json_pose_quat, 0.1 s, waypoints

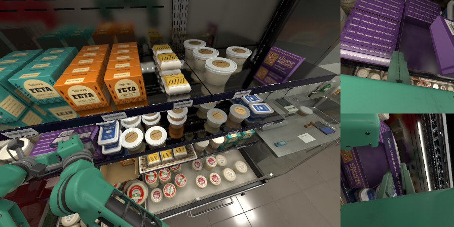R 583 272 759, 87 42 -26, 29 0 96, 18. L 587 371 677, 72 0 -69, 0 -100 0, 0. Base. Camera 277 -20 1136, 65 -17 -74, -25 -97 0
{"right": {"position": [0.583, 0.272, 0.759], "rotation": [0.290, 0.462, 0.644, 0.535], "gripper": 0.018}, "left": {"position": [0.587, 0.371, 0.677], "rotation": [0.001, 0.920, 0.001, 0.391], "gripper": 0.000}, "base": [0.000, 0.000, 0.000]}

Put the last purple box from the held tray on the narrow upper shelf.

{"right": {"position": [0.568, 0.233, 0.773], "rotation": [0.298, 0.456, 0.641, 0.540], "gripper": 0.015}, "left": {"position": [0.586, 0.370, 0.678], "rotation": [0.002, 0.920, 0.003, 0.392]}}
